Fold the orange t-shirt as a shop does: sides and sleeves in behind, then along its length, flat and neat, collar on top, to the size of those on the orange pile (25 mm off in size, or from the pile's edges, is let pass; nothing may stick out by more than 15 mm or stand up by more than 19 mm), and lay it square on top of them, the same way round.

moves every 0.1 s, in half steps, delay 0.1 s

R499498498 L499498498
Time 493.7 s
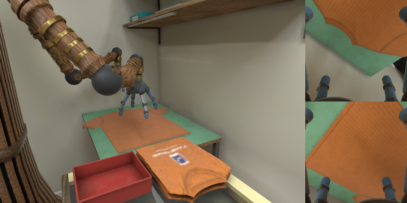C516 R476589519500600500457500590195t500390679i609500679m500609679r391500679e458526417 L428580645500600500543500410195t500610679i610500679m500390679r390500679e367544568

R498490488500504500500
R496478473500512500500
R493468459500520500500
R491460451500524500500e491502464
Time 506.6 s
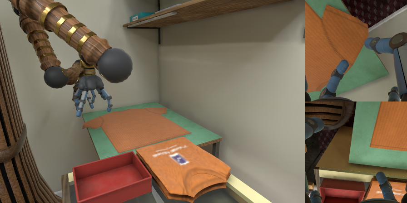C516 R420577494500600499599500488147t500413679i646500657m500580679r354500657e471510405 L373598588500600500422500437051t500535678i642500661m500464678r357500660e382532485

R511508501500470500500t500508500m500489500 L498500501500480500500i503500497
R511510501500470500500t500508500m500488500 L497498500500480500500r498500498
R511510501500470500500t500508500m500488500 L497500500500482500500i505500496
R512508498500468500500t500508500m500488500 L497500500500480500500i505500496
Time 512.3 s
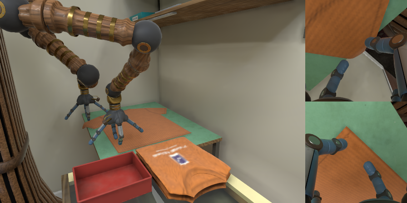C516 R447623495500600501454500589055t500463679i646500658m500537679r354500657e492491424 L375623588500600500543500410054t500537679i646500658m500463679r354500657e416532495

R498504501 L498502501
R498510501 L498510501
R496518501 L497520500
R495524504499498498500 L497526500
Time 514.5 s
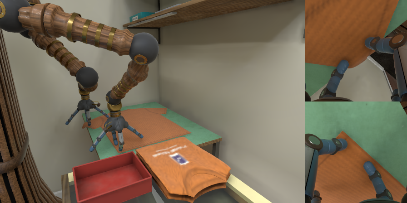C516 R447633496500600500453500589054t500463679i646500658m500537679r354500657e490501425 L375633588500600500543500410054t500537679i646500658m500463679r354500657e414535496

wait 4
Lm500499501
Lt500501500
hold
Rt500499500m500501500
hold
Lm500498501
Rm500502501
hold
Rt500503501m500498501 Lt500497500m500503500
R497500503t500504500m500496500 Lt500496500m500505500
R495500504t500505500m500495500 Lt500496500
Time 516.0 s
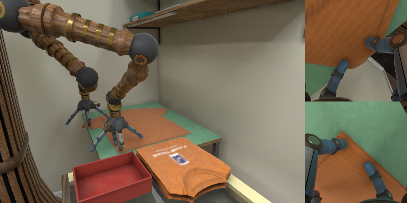C516 R447633496500600500454500589053t500464679i646500658m500536679r354500657e490501425 L375633588500600500543500410052t500536679i646500658m500465679r354500657e414535496

R495502504t500506500m500495500 Lt500496500m500505500
R495502504m500496500 Lt500496500m500505500
R495500504t500505500m500496500 Lt500496500m500505500
R497500505t500505500m500495500 Lt500496500m500505500
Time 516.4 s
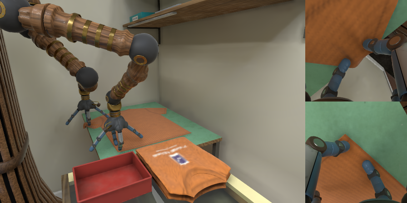C516 R446633497500600500454500589041t500471679i646500658m500531679r354500657e490501426 L375633588500600500543500410041t500531679i646500658m500471679r354500657e414535496

R495502507t500505500 Lt500496500m500505500
R494502505t500505500m500495500 Lt500496500m500505500
R494500505t500505500m500496500 Lt500496500m500505500
Rt500505500m500496500 Lt500496500m500505500
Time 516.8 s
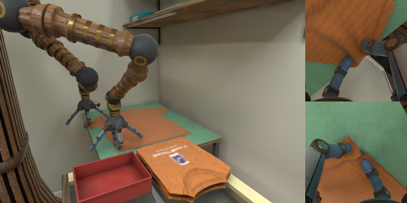C516 R445633498500600500454500589028t500478679i646500658m500525679r354500657e490502427 L375633588500600500543500410029t500525679i646500658m500477679r354500657e414535496

R495502504t500505500m500496500 Lt500496500m500505500
R494500505t500505500m500496500 Lt500495500m500505500
R494500505t500505500m500496500 Lt500495500m500505500
R495502507t500505500m500496500 Lt500495500m500505500
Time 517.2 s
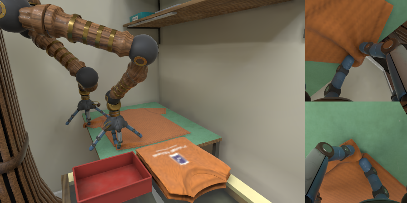C516 R445633499500600500454500589018t500483679i646500658m500521678r354500657e489502428 L375633588500600500543500410019t500521679i646500658m500482679r354500657e414535496

R495500507t500505500m500496500 Lt500495500m500505500
R494500505t500505500m500496501 Lt500495500m500505500
R494502505t500505500m500496501 Lt500495500m500505500
R495500504t500505500m500496500 Lt500495500m500505500
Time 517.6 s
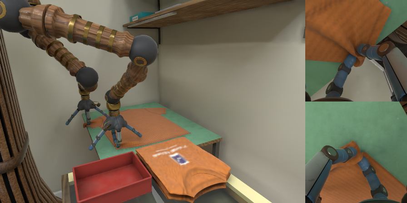C516 R444633500500600500454500589006t500490679i646500658m500516679r354500657e489503429 L375633588500600500543500410007t500515679i646500658m500488679r354500657e414535496

Rt500505500m500495500 Lt500495500m500505500
Rt500501499m500494500 Lt500494500m500506502
Rt500505497m500496498 Lt500499499m500507501
Rt500512493i496500504m500487492r504500504 Lt500491496i499500501m500510494r502500502
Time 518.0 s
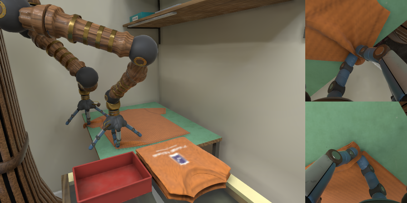C516 R444633500500600500454500589004t500490681i646500658m500513680r354500657e489503429 L375633588500600500543500410001t500513681i646500658m500492682r354500657e414535496

Rt500519490i492500506m500480487r507500506 Lt500483491i493500506m500519488r506500505
Rt500520489m500476485r508500506 Lt500477487m500526482r508500506
Ri492500506r508500506 Li492500506m500527483r508500506
Ri492500506r508500506 Li492500506r508500506
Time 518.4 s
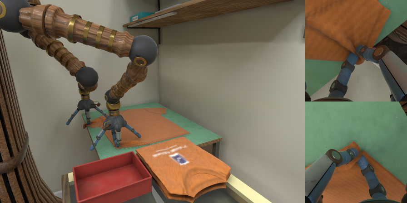C516 R444633500500600500454500589002t500492680i638500664m500514679r362500664e489503429 L375633588500600500543500410000t500512681i640500663m500493681r361500662e414535496

Ri492500505r508500505 Li492500506r508500505
Ri492500505r508500505 Li492500505r508500505
Ri492500505r508500505 Li492500505r508500505
Ri492500505r508500505 Li492500505r507500504
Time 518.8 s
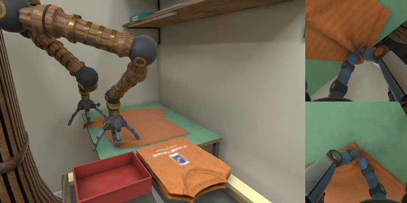C516 R444633500500600500454500589002t500493680i629500670m500514679r371500670e489503429 L375633588500600500543500410000t500513681i630500670m500493681r370500669e414535496

R498500501i491500505r509500505 L497500500i492500505r507500504
R498492501i492500504r507500504 L498484501i492500504r507500504
R498482501i494500503r505500503 L500468503r506500503
R500476503i496500502r504500502 L501458502i496500502r506500503
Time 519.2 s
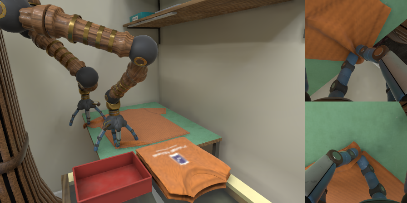C516 R444632501500600500454500589002t500493680i619500676m500514679r380500676e490502429 L375630588500600500543500410000t500513681i620500675m500493681r378500674e415534496

R501476502r502500501 L505458503i496500502r505500503
R504478502r501500500 L509460505
R505480503498500501500r501500500 L511464507
R504480505 L512464508i499500500
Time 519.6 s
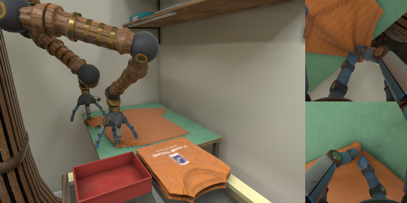C516 R445627501500600500454500589002t500493680i616500677m500514680r383500677e491498428 L377621589500600500543500410000t500513681i616500677m500493682r384500677e417531496

R505480506r501500500 L513464510
R508480506 L517466512
R509482505e504482505 L520466512
R511482507e504482505 L521468513
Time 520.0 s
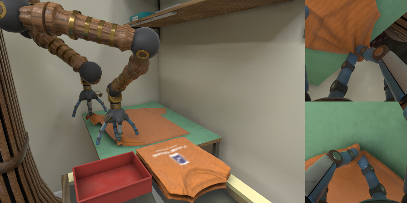C516 R447623502500600499454500589002t500493680i616500677m501514680r385500677e492495428 L381614591500600500543500410000t500513681i615500677m500493682r384500677e420527496

R511482507e504482505 L523470515
R512484508 L526472515
R513484510 L528472516
R515484509 L528474516
